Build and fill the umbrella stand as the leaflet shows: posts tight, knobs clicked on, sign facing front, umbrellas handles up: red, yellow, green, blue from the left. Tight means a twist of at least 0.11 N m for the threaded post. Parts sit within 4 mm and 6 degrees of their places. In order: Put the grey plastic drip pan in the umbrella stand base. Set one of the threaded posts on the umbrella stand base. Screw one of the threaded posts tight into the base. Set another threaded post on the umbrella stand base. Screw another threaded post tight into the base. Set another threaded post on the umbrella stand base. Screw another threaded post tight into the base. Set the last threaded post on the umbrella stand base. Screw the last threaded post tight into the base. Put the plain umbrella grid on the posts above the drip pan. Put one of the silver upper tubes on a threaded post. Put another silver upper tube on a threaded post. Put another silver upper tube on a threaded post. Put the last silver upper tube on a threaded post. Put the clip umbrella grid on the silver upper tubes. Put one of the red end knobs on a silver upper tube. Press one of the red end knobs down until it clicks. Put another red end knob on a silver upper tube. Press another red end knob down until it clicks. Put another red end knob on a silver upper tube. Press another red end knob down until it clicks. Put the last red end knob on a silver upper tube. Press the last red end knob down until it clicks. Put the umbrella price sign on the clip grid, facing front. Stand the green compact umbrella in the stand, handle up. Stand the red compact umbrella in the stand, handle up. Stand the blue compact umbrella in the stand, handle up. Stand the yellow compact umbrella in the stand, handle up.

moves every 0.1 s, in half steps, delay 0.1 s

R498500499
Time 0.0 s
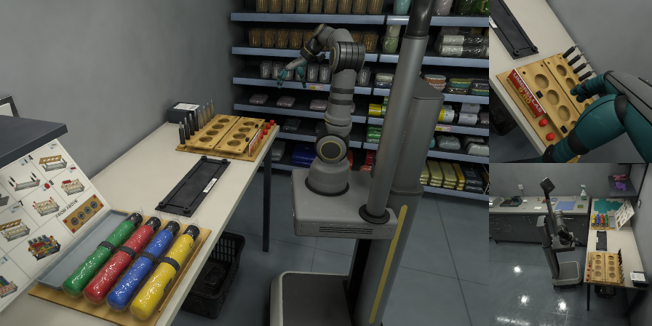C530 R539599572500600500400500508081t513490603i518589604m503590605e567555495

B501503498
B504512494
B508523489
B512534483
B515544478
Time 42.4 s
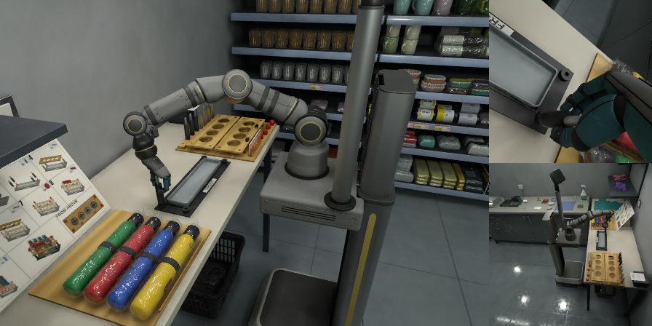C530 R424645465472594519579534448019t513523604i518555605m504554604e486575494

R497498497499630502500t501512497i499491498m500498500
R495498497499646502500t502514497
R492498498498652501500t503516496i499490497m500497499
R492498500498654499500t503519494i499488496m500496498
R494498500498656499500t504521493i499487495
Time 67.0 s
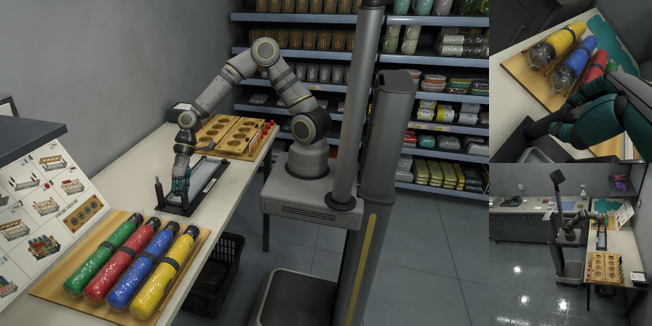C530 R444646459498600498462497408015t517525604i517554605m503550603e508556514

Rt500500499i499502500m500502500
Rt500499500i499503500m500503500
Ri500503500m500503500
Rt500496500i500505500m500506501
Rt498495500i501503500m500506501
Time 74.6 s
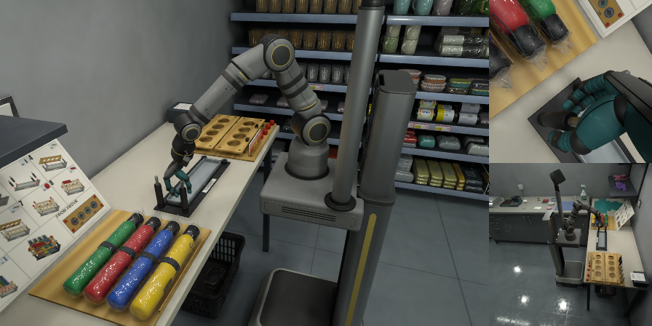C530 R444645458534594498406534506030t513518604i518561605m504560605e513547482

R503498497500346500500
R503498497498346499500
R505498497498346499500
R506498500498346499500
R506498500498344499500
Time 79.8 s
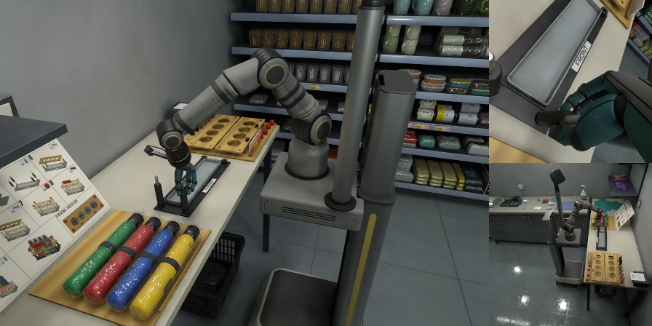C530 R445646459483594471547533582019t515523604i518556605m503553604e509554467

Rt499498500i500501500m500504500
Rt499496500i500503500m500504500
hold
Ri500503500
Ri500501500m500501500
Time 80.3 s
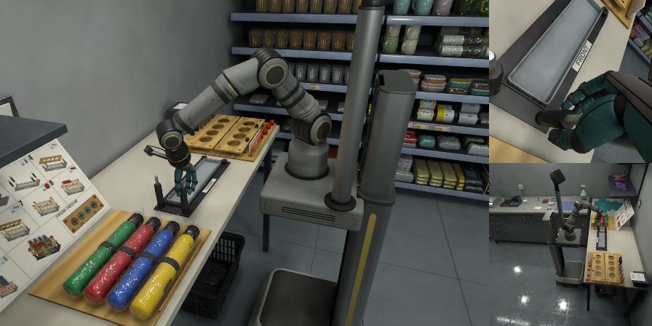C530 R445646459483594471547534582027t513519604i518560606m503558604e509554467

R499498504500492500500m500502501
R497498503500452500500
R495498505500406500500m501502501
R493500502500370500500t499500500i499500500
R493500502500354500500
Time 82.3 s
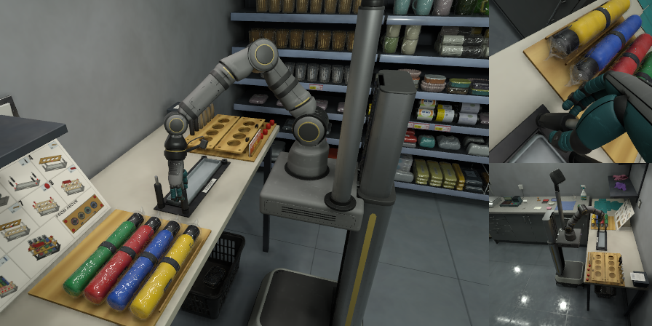C530 R445646458503594535490535407030t512518604i517561606m504561605e504553496

R507500506498346499500
R507500506500346500500
R504500507500354500500t500502500i500497500m500497500
R503500505501394498500t500504500i500494500m500495500
R501500504501440498500t500504500m500495500
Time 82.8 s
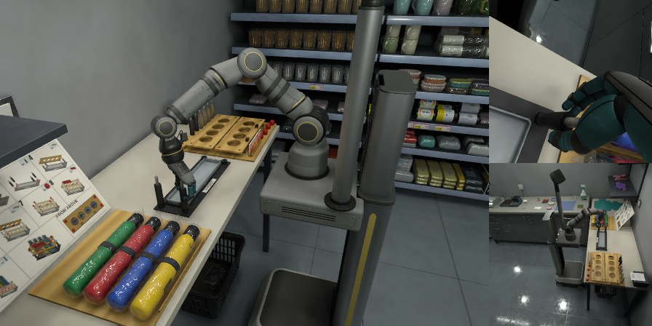C530 R445646458472594519577534446028t513519604i517559606m504559605e497561500

R501498502t500504501i500494500m500495500
Rt500499500i500498500m500499500
Rt501508498i500493498m500498499
Rt502518494i500488495m500496497
Rt502524492i500484494m500493497
R500498500500508500500t502522492
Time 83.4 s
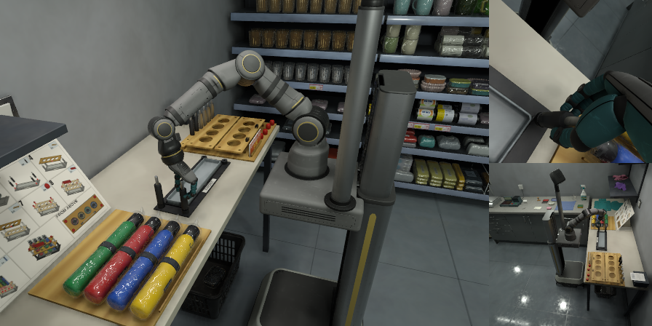C530 R445646458470594514585534460019t513523604i518555605m504553604e495563500

R500498500499548502500t502523492i499484495m500494498
R499498498499596502500m500493498
R497498497500632500500m500494498
R495498497500648500500t504519493i498486495m500495498
R494500498500652500500t505522493i498485495m501494498
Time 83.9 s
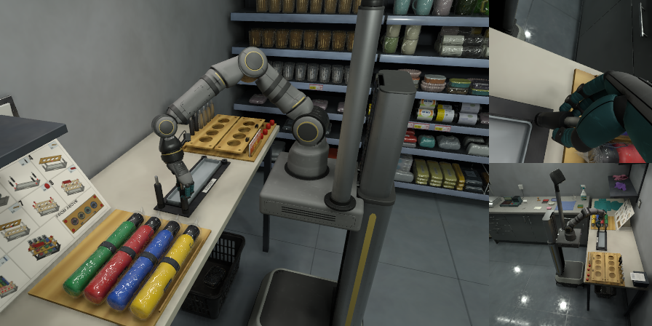C530 R444646458481594528554534423018t511523604i518554605m503553604e497560500

R494500498499654502500t506523492i499485494
R494498500499654502500
R495498503500656500500
R495498505500656500500
R497498505500656500500
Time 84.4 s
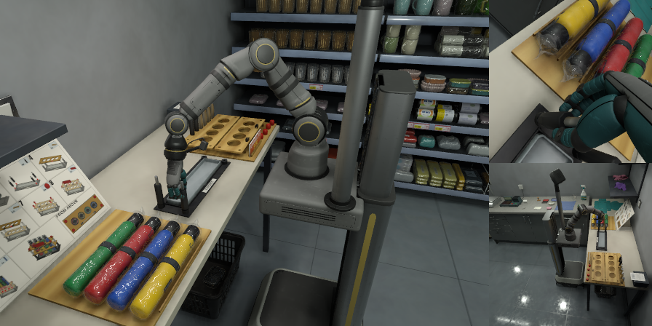C530 R444646458516594531458534416018t511523604i519553605m504553604e505552495

R498498506499654502500
R500498506499654502500
R500500506499654502500
R503500505500656500500
R505500505500656500500
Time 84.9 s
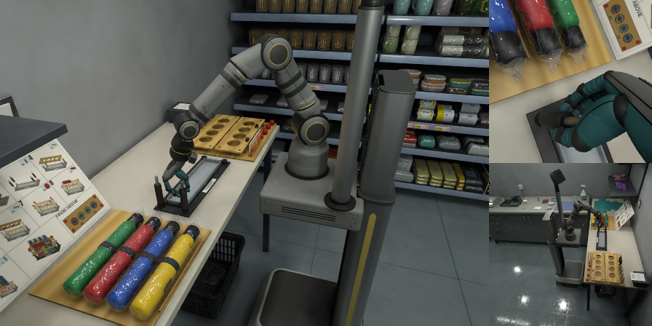C530 R444646459534594500406534498018t511523604i519553605m504553604e513547483

R505500503500656500500t507523492
R505500503500654500500
R506500502500654500500
R508500502500654500500
R506500500500656500500
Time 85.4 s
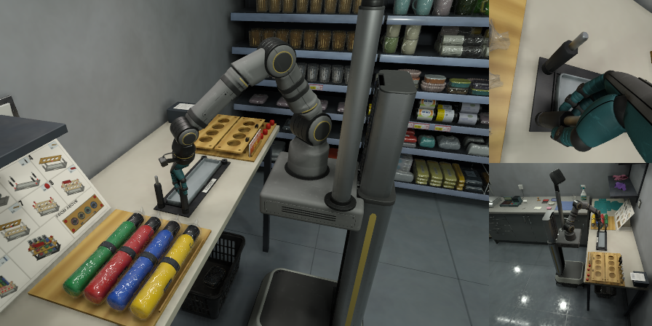C530 R444646459516594470455534582018t512523604i519554605m504553604e514549473

R507500498500656500500
R507500498501648498500
R505500497501606498500
R501500498501560498500
hold
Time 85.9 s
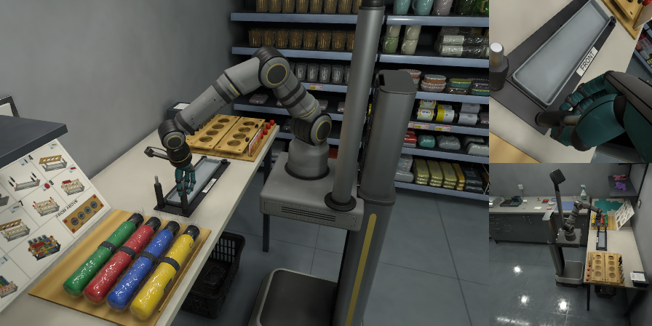C530 R445646459485594470542533585018t513524604i519554605m504553605e509554467

hold
hold
R498500501498500501500
hold
hold
hold
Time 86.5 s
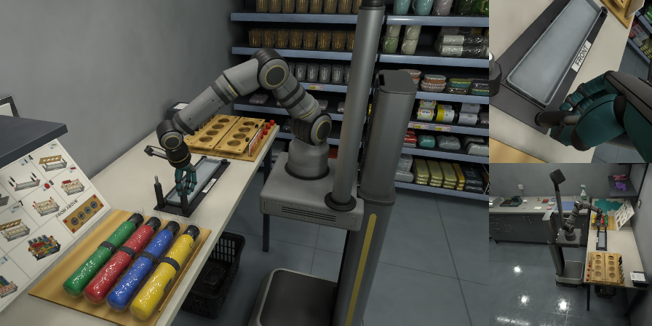C530 R445646459483594471547533582018t514524604i519554605m504553605e509554466

Rt502512497i499491498m500496499
Rt499500500i500499500m500499500
Rt500499500i500501500m500501500
Rt500499500i500501500m500502500
Rt501498500i500502500m500503500
R500500500t501498500i500502500m500503500
Rt500496500i499504500m500506501
Ri499504500
Rt499498500i499502500
Rm500501500
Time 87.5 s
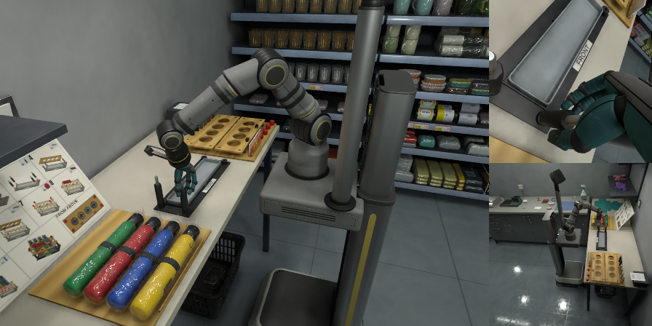C530 R444646459483594471547534581029t513518605i518560606m504560605e509554467

R499498504500474500500
R495498503500428500500
R493498504500384500500
R493500502500360500500
R494498500500350500500
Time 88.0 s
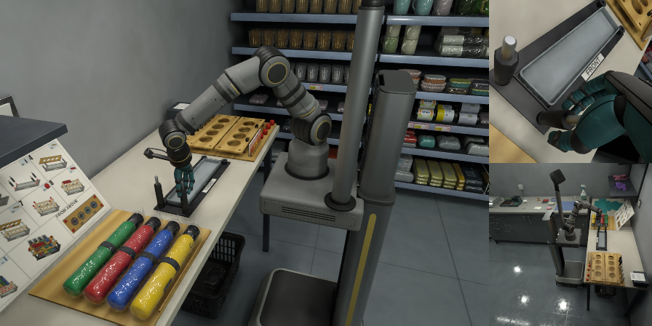C530 R444646459493594467520534592031t513518605i518561606m504561605e510553468

R494498498502346501500
R494498498502346501500
R495498497502346501500
R497498495500346500500
R497498495500346500500
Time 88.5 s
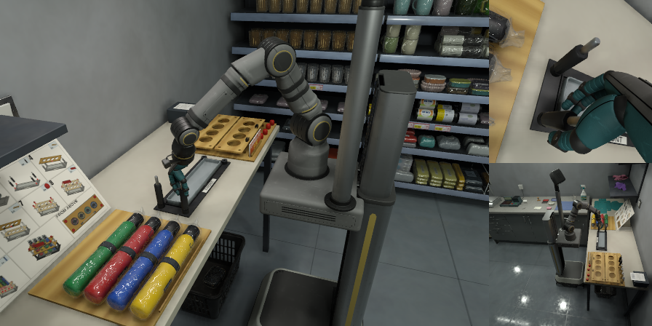C530 R444646458526594478429534562031t513518605i518561606m504561605e514548475

R499500496499344502500
R499498496499346502500
R501498496499346502500
R503498497500346500500
R505498497498344499500
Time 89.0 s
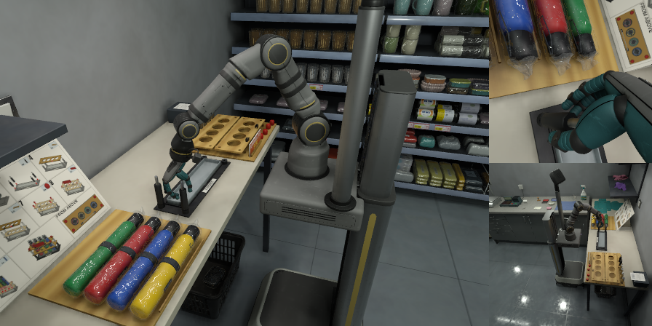C530 R444646458532594513412535466031t513518605i518561606m504561605e512548485

R505498497498344499500
R504498499498344499500
R506498500498346499500
R508498502498346499500
R507498504499346498500
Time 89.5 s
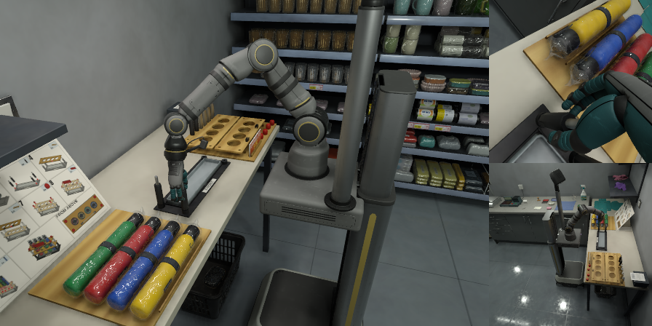C530 R444646458503594535490535407031t513518605i518561606m504561605e503554496

R507500506501346498500
R504500507500346500500
R504500507500372500500t500505500i500494500m500495500
R503498505500418500500
Rt500505500i500493500m500495500
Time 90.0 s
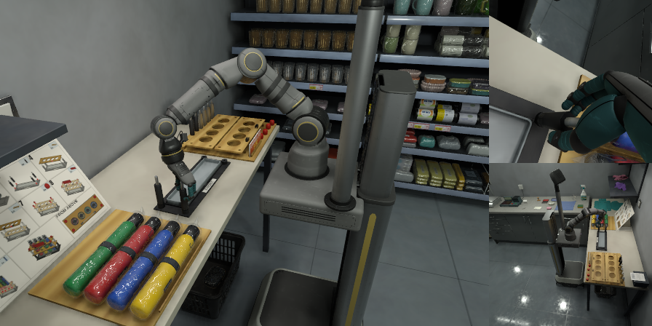C530 R445646458472594520577534446029t513518605i518560606m504560605e496561500

R499498502500486500500t500501500i500497500m500497500
Rt500509498i499493498m500498499
R499500502t501518495i499488496m500496498
Rt502524491i499483493m500494497
hold
